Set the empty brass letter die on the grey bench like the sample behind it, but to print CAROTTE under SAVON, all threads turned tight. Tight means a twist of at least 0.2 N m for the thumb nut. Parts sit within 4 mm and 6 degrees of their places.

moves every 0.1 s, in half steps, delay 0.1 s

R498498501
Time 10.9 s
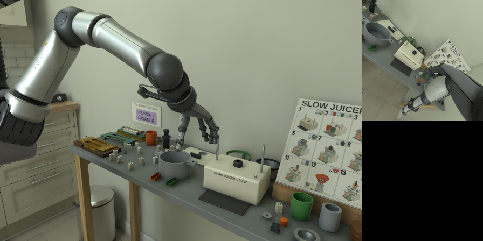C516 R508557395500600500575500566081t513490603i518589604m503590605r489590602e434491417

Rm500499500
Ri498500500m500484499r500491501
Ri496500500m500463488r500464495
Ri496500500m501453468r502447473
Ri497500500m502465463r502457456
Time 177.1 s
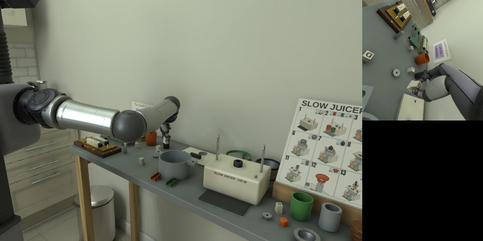C516 R478597519514597518444493583006t513526604i513551605m505538553r492536547e464553423

R362498561502420506500
R364500560502420506500
R362500561502422506500
R364500560502422506500e502458620
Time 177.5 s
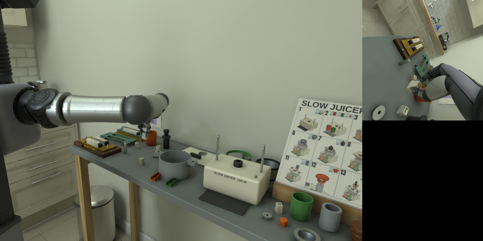C516 R454597529501597523412491547006t513526604i513551605m505538553r492536547e467543439

R364500560502422506500
R362502561502420506500
R363504563502422506500
R363504563500422506500
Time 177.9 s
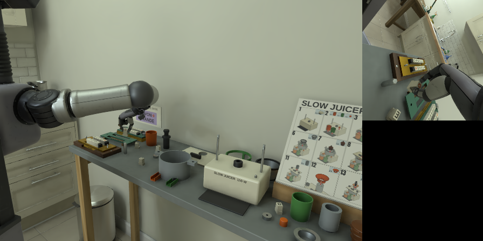C516 R429597540488597520401487500006t513526604i513551605m505538553r492536547e464538464

R363506563500422506500
R361506564499422504500
R361506564499422504500
R364510560499424504500
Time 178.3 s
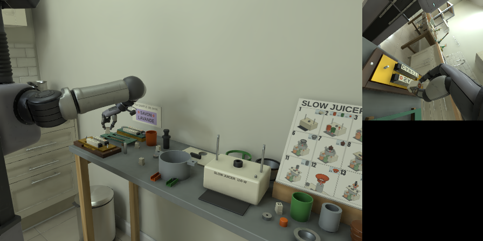C516 R405598551477597511413484454006t513526604i513551605m505538553r492536547e449539491

R388524548499432504500
R418542534499446503500
R461548515498468501500
R490544501500486500500
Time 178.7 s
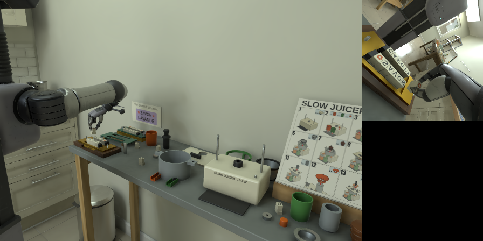C516 R389604558472596500434481427006t513526604i513551605m505538553r492536547e428548508

R505528496
R507514496
hold
hold
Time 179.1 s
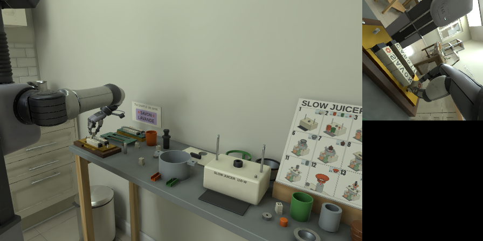C516 R390608558472596500435482426006t513526604i513551605m505538553r492536547e428550508

R497498499
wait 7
R499498498
hold
hold
R499498496499496498500
R502500493497492499500
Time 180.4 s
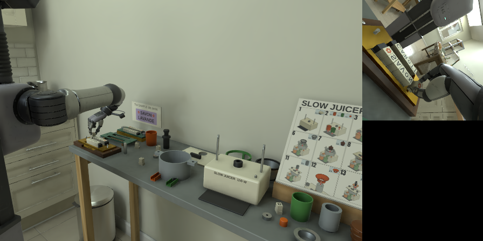C516 R390608557473596500435482426006t513526604i513551605m505538553r492536547e428549508

R502502493497490499500
R501504496497492499500
R499506498
R497508499
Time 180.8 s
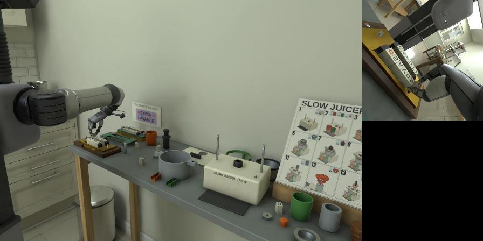C516 R391609557473596497439481423006t513526604i513551605m505538553r492536547e426550509

R500506500
hold
R501500502502500499500
R500500500505500496500
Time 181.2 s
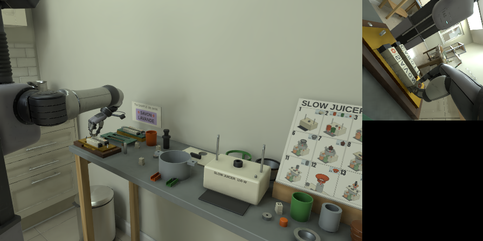C516 R391610557474596497439481423006t513526604i513551605m505538553r492536547e425551509

R497500499510500492500
R496500495515500489500
R493502492518500485500
R493504492520502485500e532474483
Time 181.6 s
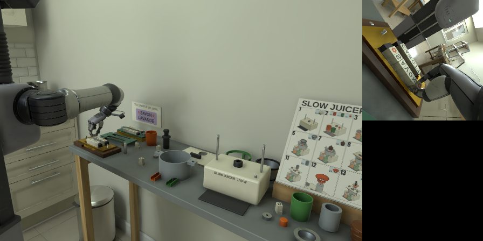C516 R391610557478598503439489422006t514526604i513551605m505538553r492536547e429547507

R493506492515500487500
R496506495508500493500
R497506497
hold
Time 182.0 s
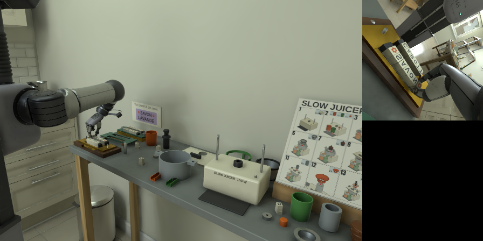C516 R390612556485598511438499421006t514526604i513551605m505538553r492536547e432545506

hold
Ri502488496
hold
hold
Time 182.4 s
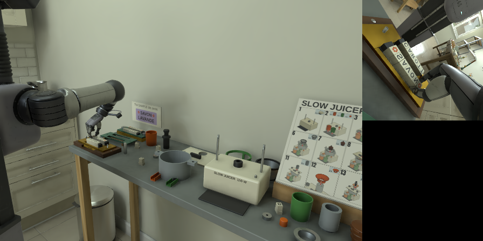C516 R390612556485598511438499422006t514526604i514551605m505538553r492536547e432545506

Rt501507498i501494498
Rt500499500i499500500
Rt500498500i500501500
Rt500497500i500502500
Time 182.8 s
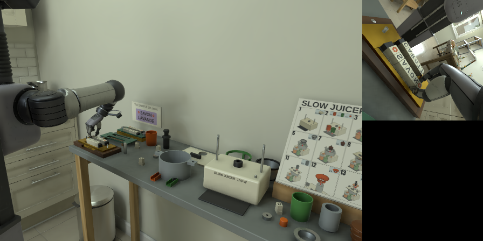C516 R390612556485598511438499421008t513524604i513553605m505538553r492536547e432545506

Ri500502500
hold
Ri500502500m500499503r500499503
Ri500502500m500500505r500498505
R499488498t499493500i499508500m500500505r500498505
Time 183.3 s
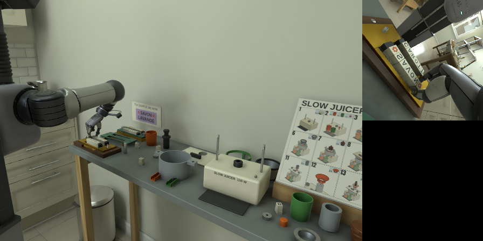C516 R390612556485598511438499421011t513523604i513555605m505537554r492535549e432545506

R499470498m500501504r500499505
R520458496499512498500m500501503
R556458490496530495500i500502500m500500502
R594468485494548494500r500500501
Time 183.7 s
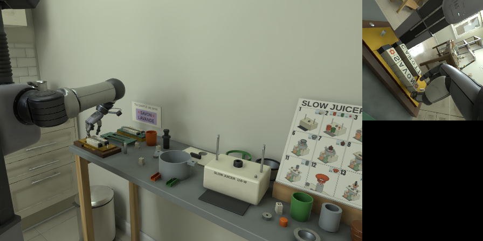C516 R392607556486598512435500424021t512516604i512563605m505538559r492534554e435542503

R620476481491560492500m500500501
R631484481489566493500m500499502r500500501
R633490481489568493500m500499502
R635496480487570494500
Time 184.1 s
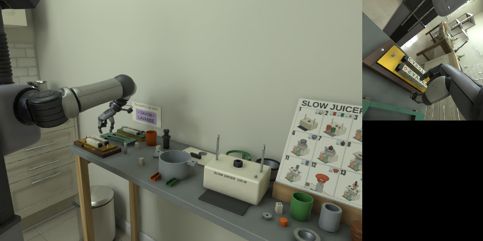C516 R414604553494599510412499452022t512516604i513563605m505537561r492533555e448538492

R635502482488570496500
R629506482488566496500
R619508483489560497500e534518457
R591514488491546499500e522520471
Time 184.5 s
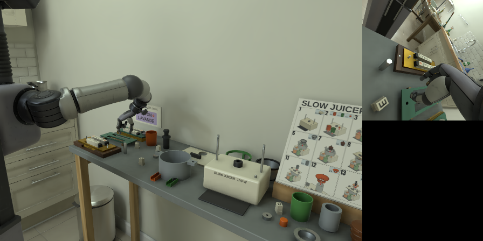C516 R438604550499600504400500492021t512516604i513563605m505536562r492534556e456539482

R558522491494530500500
R526524496497514499500
R508514499
hold
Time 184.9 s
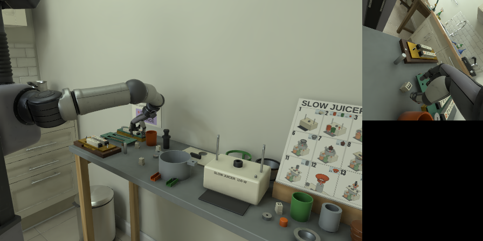C516 R448608548500600500401500510021t512516604i513563605m505536562r492534556e457541481

hold
hold
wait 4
Re506518494
Re509526489
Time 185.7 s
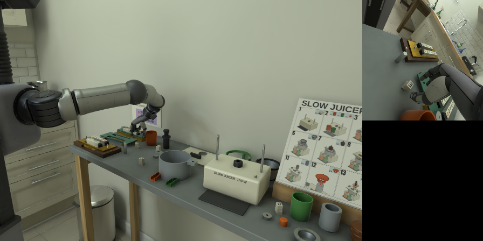C516 R448608549500600500400500510021t512516604i513563605m505536562r492534556e457542481

Re509532490
Re508530491
hold
hold
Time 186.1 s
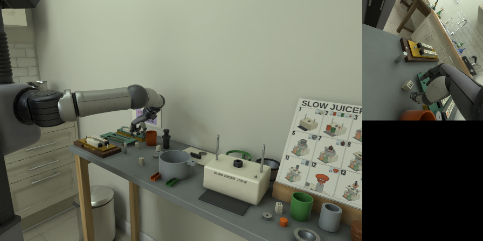C516 R448608548500600500400500510021t512516604i513563605m505536562r492534556e459547479

hold
hold
R494510494t500501500i500499500e504510494
R490522491t501505499i501494499m500500499r500500499e506514492
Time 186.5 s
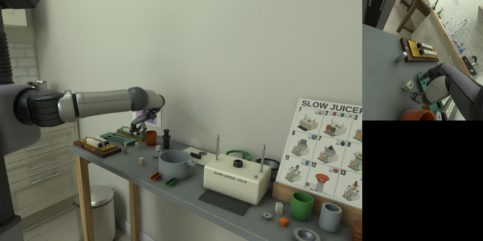C516 R448609548500600500400500510021t512516604i513563605m505536562r492534556e459548479

R490532489500502500500t500503500i500497500m500500501r500501500e505516490
R493532492t500503500i500497500m500501500e503516495
R494530494t500506499i500494499m500500499r500500498
R495526497t500503500i500496500m500500501r500499500
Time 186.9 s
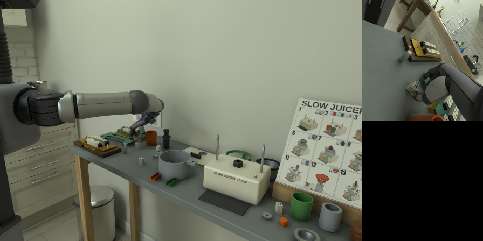C516 R447615547500600500401500511014t513520604i513558605m505537562r492534555e460551477

R497516499t500502501i500497501m500500501
Rt500501501i500498501r500500501
Rt500503500i500496500
Rt500504500i500494500
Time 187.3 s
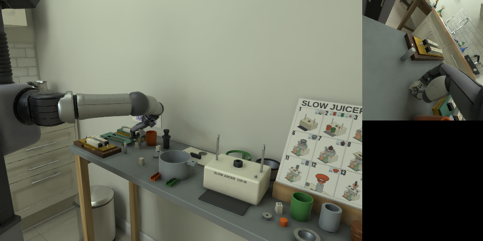C516 R447617547500600500401500511010t513523604i513554606m505537563r492534555e459552478

Rt500504500i500494500
Rt500501500i500497499
Rt500507498i501493497m500500498r500500499
Rt501512496i502488495m500500497r500500497
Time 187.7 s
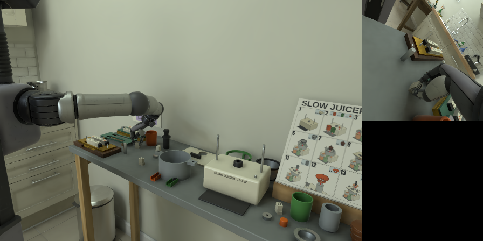C516 R447617547500600500401500511007t513524605i513551605m505537562r492534555e459552478

Rt501514495i502487495
R497494499t501515495m500500497
R496474499t501514496r500500498
R492452501500506500500i502487495m500500497r500500498
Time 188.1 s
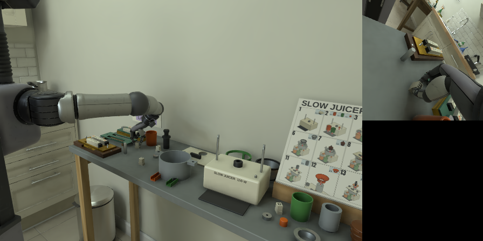C516 R447616547500600500401500511006t513525604i513551605m505537559r492534552e459551477

R466440501501528502500r500500498
R441438501501554504500
R418444502502574506500m500500498r500500498
R406450502502584506500
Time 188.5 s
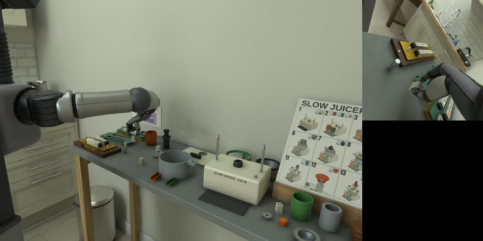C516 R439606547499600501407499536006t513525604i513550605m505537556r492534550e463545469

R402460503504588507500
R402470503506586506500i502487496m500500498r500501498
R414482501506574506500
R431490502506558506500e484434508
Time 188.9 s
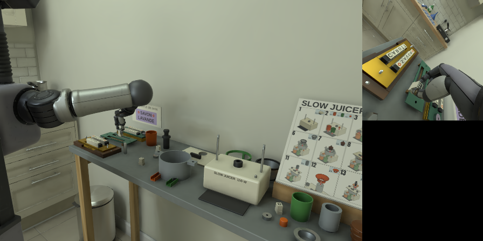C516 R423600548498600505437495577006t513525604i513551605m506537554r492535548e464536463

R444496502504546505500m500501498r500501499e472420522
R452498501503542503500e464420531
R451500498503544503500e468446532
R444500498503548503500
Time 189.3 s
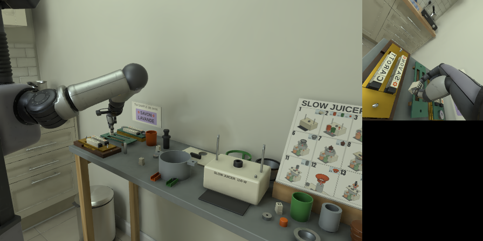C516 R414600548498600508460492591006t513525604i513551605m506538552r492536547e459524467

R439498501505554503500
R432498506507562502500
R420500508508574499500
R406502508510584499500
